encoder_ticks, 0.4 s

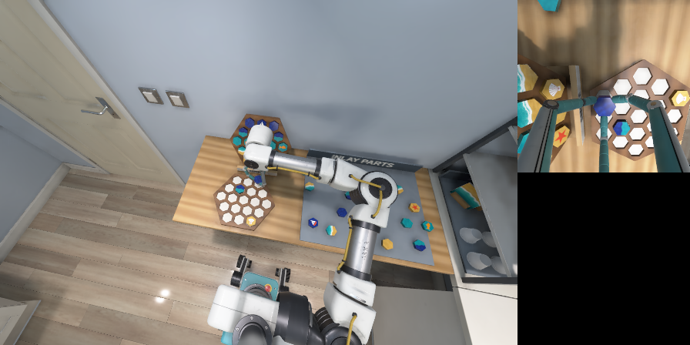R joints 112 10 -92 101 106 -88 -64, 521 120 67, -1 1 -100, -90 43 1, 35, tips 0 -22 199, 21 12 199, -22 13 199. Torso joints 270. Base. Camera 134 15 877, 46 12 -88, 26 -97 0
3326,2162,1001,3194,3254,1052,1317,35,0,-22,199,21,12,199,-22,13,199,270,0,0,2048

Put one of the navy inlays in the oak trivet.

3321,2164,998,3198,3247,1057,1319,20,0,-11,197,7,4,195,-8,5,194,270,0,0,2048
